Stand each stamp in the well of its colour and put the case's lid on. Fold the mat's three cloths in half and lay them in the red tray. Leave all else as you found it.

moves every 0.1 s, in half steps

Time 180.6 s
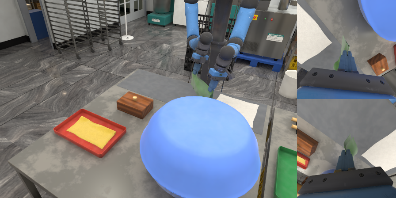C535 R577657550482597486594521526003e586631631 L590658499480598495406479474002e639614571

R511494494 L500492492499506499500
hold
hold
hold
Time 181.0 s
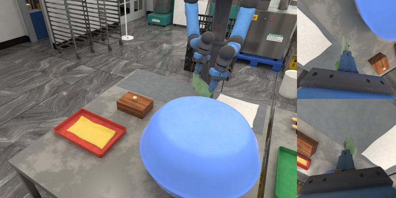C535 R579656548482597486595521521003e586630630 L590656498480598495405480479002e639612570

hold
L500500500 B500498500
B499494501
B498488501
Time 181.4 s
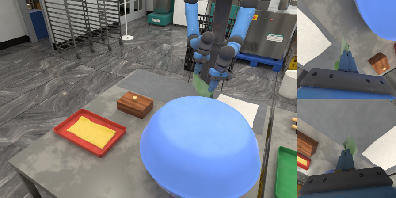C535 R578656549482597486595521521003e586630631 L590657498480598495405479478002e638612570

B498483502
B497477502
B496472503
B496467503
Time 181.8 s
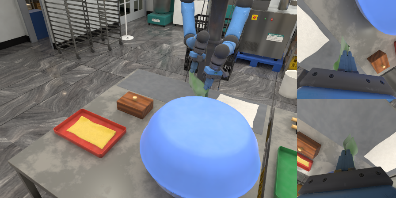C535 R571656555482597486595521522003e578630636 L583657504480598495405479478002e631612577

B496463504
B495458505
B494454505
R497498503 B493451505
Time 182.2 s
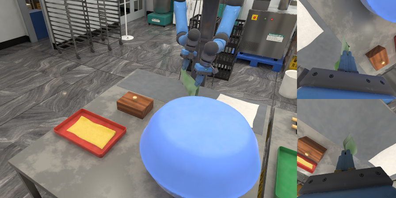C535 R561656563482597486595521523003e564630647 L573657513480598495405479476002e618612588

B493448505
B493444506
B493441506
B493439506
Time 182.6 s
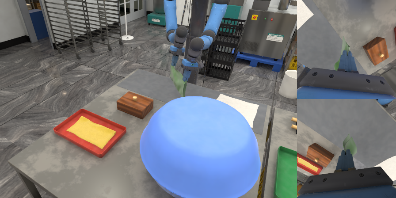C535 R543656577482597486595521525003e545630661 L557656527480598494405479475002e600612603

B492438507
B492436507
B492435507
B492435507
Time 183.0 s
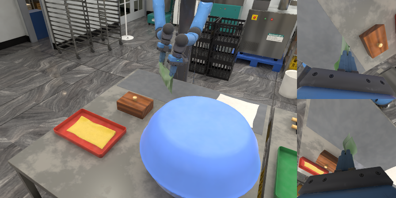C535 R520656595482597485594521527003e523630676 L535657545480598494406479473002e579612620

B492436507
B492436506
B492437506
B492438507
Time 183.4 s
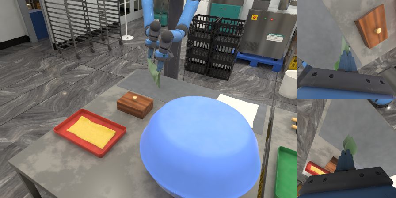C535 R502656608483597485593521529003e501630692 L517656558481598494407480471002e558612636

B492440507
B493442506
B493446505
B494449505
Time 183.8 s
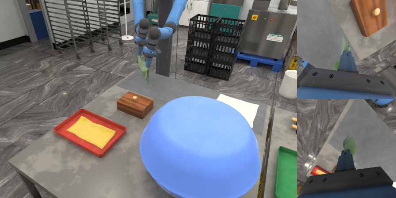C535 R482656622483597485593521531003e480630705 L498656573481598493407480469002e538612651

B494452505
B495456505
B495461504
B495465504
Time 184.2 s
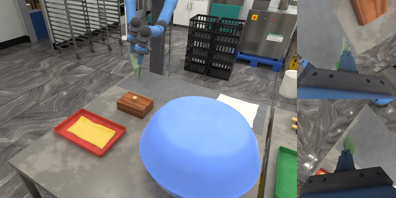C535 R465656634483597484592521532003e464630715 L482656584481598493408480468002e523612661

B496470503
B497475503
B497480502
B498485502
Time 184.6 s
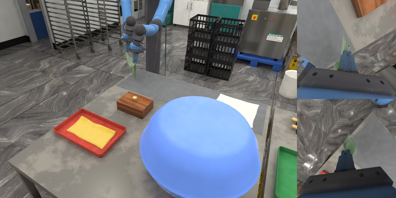C535 R457656639484597484592521533003e454630721 L474656590481598493408480467002e514612668

B499491501
B500496500
B501496501
B505491505
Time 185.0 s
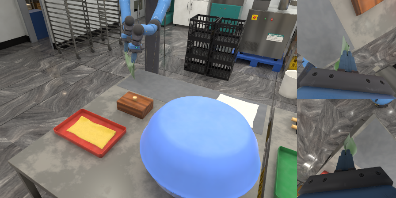C535 R454656641484597484592521533003e452630722 L472656591481598493408480467002e511612669

B509483509
R493500501502500499500 B513475512
B517467514
B521461517
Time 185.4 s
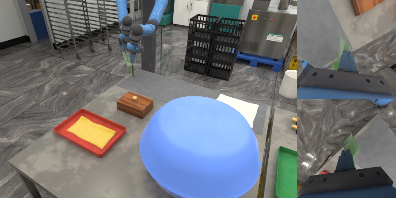C535 R449655638484597484591521537003e442630719 L468656590481598492409479463002e504612669

B523457521
B525453523
B528449525
R503500501 B530447526
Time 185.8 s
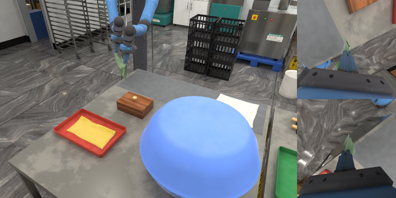C535 R434656633485597483588521543003e423630713 L457656586482598491412479457002e488612667

B531445527
B531443528
R497500499 B531442528
B531443527
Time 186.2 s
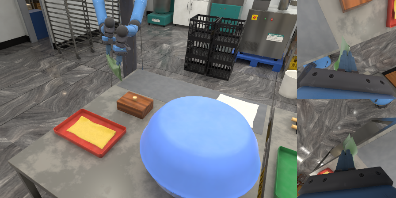C535 R421656626487597482585521549003e401630704 L447657580482598489415480451002e469612664

B530446526
B528449525
B526452524
B524456522
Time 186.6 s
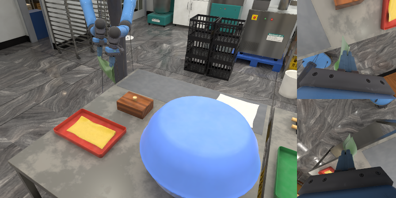C535 R405656616489598481580520557003e381630694 L434657573484598488420480443002e452612659

B521461519
B518467516
B514473513
B510480509
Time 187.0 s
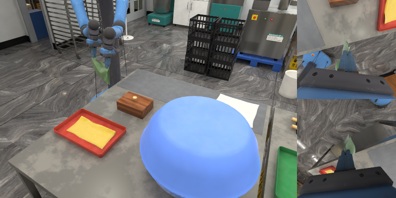C535 R396656610490598481577520561003e368630686 L428657569484598487423480439002e441612655

B506488506
B503495503
B502499501
B503499501
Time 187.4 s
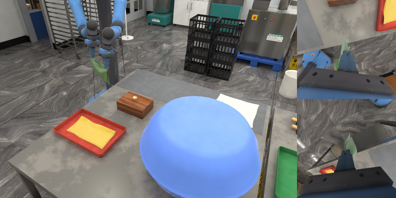C535 R394656608490598480576520562003e365630685 L427657568484598487424480438002e439612654

B506496502
B509494503
B512492504
B515491505
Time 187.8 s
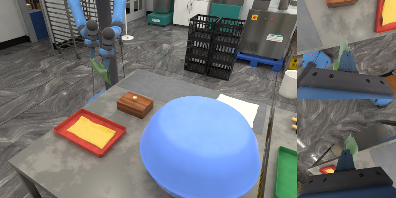C535 R394656606490597480576521562003e364630681 L427656566484598487424479438002e438612651

B517490506
B518489506
B520487507
B523486508
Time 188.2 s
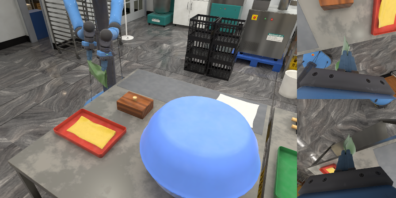C535 R391656598490597480575521563003e359630673 L425657559485598486425479437002e434612645

B525486509
B526485509
B527484510
B529483511
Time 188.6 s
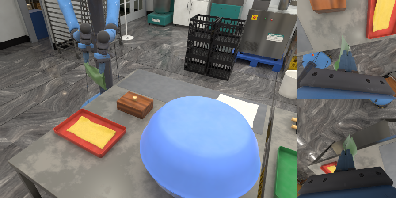C535 R388656586491598480572520566003e354630661 L422657548485598486428480434002e430612635

B530482511
B530482511
B531482511
B531481511
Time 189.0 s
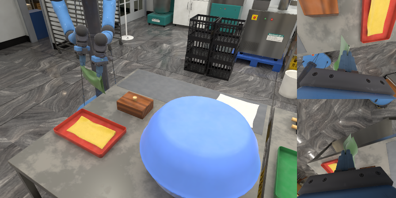C535 R385656574491597479570521568003e349630647 L421656536486598485430480432002e425612623

B531481511
B531482511
B531482511
B530482511
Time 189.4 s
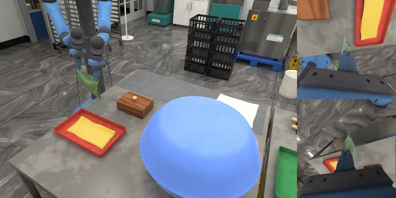C535 R381656560492598479568520571003e343630632 L419657524486598485432480429002e420612611

B529482511
B528483510
B527484509
B526485509
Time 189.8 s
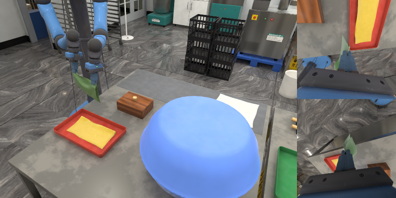C535 R379656548493598479566520573003e339630619 L418657513487598485435480427002e416612600

B524486509
B522487508
B520488507
B518489506
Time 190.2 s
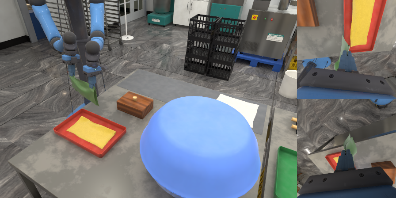C535 R378656539493598479564520574003e335630608 L417657505487598484436480426002e413612591

B515491505
B513492505
B510494504
B508495503
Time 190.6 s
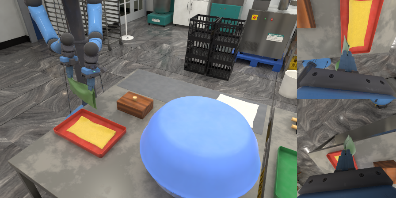C535 R377656533494598479563520575003e333630601 L417657499487598484437480425002e412612586

B505497502
hold
hold
hold
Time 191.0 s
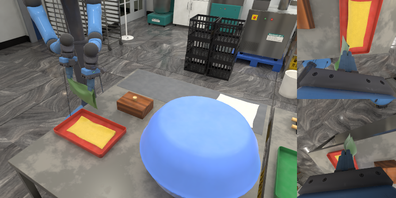C535 R377656531494598479562520576003e333630600 L417657498487598484438480424002e411612585

hold
hold
hold
hold
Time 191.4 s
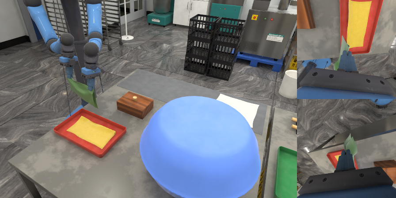C535 R377656531494597479562521576003e333630600 L417656498487598484438479424002e411612585

hold
hold
hold
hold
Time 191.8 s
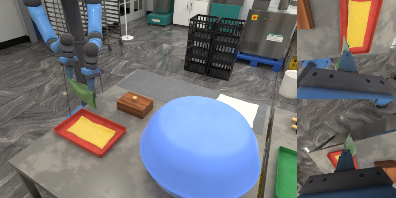C535 R377656531494598479562521576003e333630600 L417657498487598484438480424002e411612585

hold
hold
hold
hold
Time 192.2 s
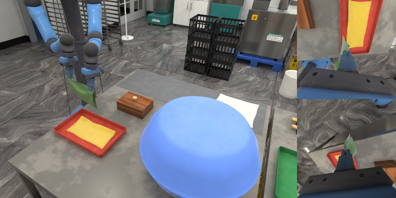C535 R377656531494598479562521576003e333630600 L417657498487598484438480424002e411612585

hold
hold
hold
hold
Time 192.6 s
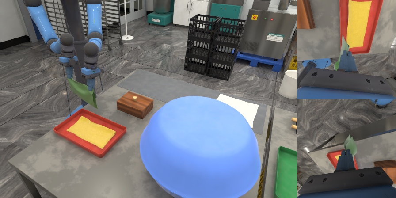C535 R377656531494597479562521576003e333630600 L417656498487598484438480424002e411612585

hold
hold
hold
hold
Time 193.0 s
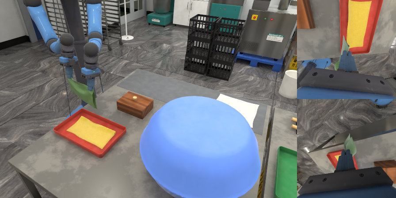C535 R377656531494598479562521576003e333630600 L417657498487598484438480424002e411612585

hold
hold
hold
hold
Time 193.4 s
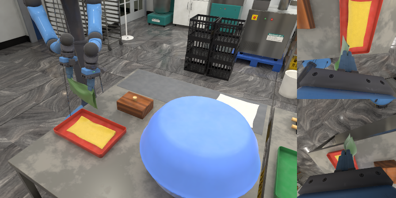C535 R377656531494597479562521576003e333630600 L417657498487598484438480424002e411612585

B501499501
B504498501
B507497502
B511496503
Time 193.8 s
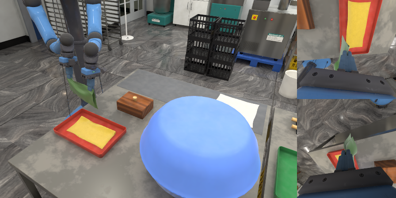C535 R377655530494597478562521576003e333630598 L417656497487598484438479424002e411612584

B513495505
B516493506
B518492506
B521492507
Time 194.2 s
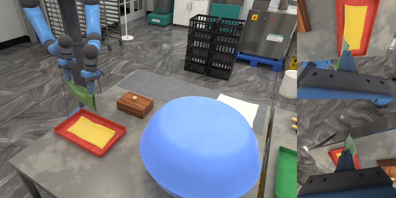C535 R377656523494597479561521577003e332630591 L418657491488598484439479423002e411612578

B523491508
B524490508
B526489509
B528488510
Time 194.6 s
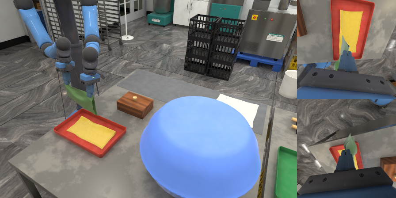C535 R379656511495597478558521579003e331630579 L420656480488598483442479421002e410612568

B529488510
B530488510
B531487510
B531487511
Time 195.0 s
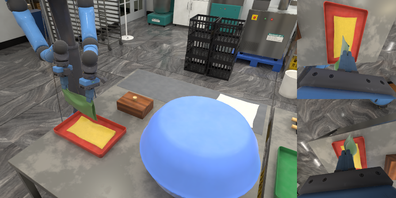C535 R380656500495597478556521580003e331630565 L422656470489598483444479420002e410612556

B531487511
B531487511
B531488510
B530488510
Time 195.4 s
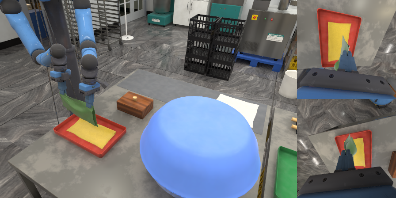C535 R382656485496598478553520582003e330630550 L425656457489598483447480418002e410612544

B529488510
B528488510
B526489509
B524490508
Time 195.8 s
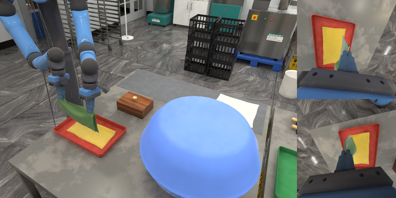C535 R384656473497598478551520584003e331630537 L428657446490598482449480416002e410612533

B522491508
B520492507
B517493506
B515494505
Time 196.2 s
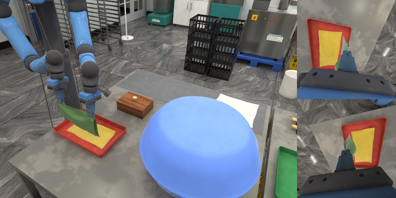C535 R386656466497598478549520585003e331630527 L431657439490598482451480415002e411612525

B513495504
B510496503
B506497503
B503498502
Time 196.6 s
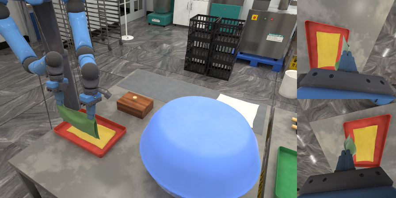C535 R386656462498598478548520585003e331630522 L432657436490598482452480415002e411612521

hold
hold
hold
hold
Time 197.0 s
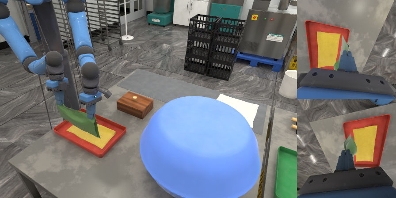C535 R386656462498597478548521585003e331630522 L432656437490598482452479415002e411612521

hold
hold
hold
hold
hold
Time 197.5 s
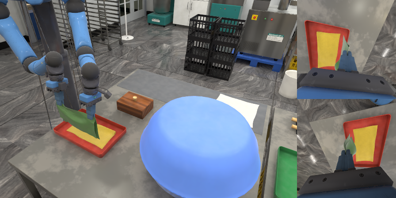C535 R386656462498598478548520585003e331630522 L432657436490598482452480415002e411612521

R498504500500500502500 L498504498
R496512498500502506500 L494512496498502502500
R492520494500502508500 L490520492496502502500
R490524492500502508500 L488526490496500502500
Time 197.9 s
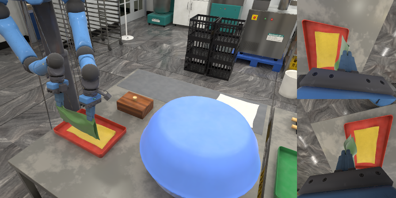C535 R386658461494597478548522585003e332630522 L431659435489598481451478415002e411613521

R486530490500504510500 L486530488496500504500
R484534489500504512500 L484534487494502504500
R488536492500504512500 L486536490494502502500
R490536494500504512500 L488536494494500502500
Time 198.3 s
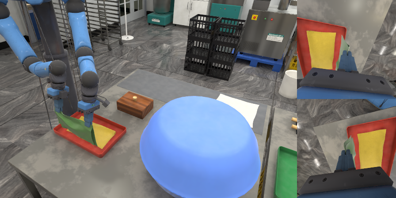C535 R383665459486597478549526583003e332629522 L428666433487597478451474417002e410614522

R496534502500502510500 L494534502494500504500
R504532512498502506500 L502534510
R509530522 L511530518
R515530529 L515530527498500500500
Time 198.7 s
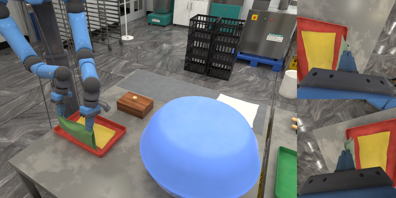C535 R383673460479595478549529582003e333629523 L427674434485596475451471418002e410618524

R517530529 L517530531
R517530531498498498500 L517530531
R517530531 L517530529
R515530529 L517528529
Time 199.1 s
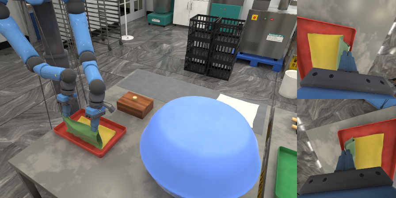C535 R387681468480595477548530582003e333631527 L432681441485595474451470418002e411624530

R517530529498500500500 L517530531
R517530529 L517530531500500502500
R517530531498500498500 L517530529
R515528531498498498500 L517530529498500500500
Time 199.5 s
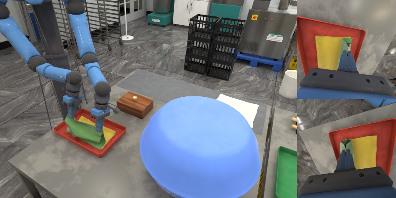C535 R390687473481595476549531582003e334633531 L435687447484595474451470418002e412629535

R517528531496498496500 L517528529
R517528529494498494500 L515528531
R517530529494496492500 L517528531498500502500
R517528529492496490500 L517528529
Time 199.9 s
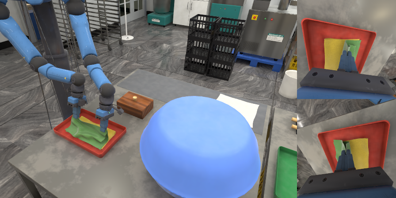C535 R395694481485595472548532582003e333635535 L439695454484595473451468419002e412634541

R517528529490494490500 L517528529498500502500
R515528529490494490500 L517528529
R513522524492496490500 L513524524498498502500
R511518520492496492500 L511520520
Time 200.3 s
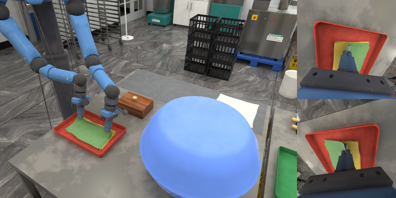C535 R398700487494594465548533581003e329640541 L443701460483594471452467419002e413637546

R507514516494496494500 L508514514498500500500
R506510512496498496500 L506510510
L504504506
R500502500
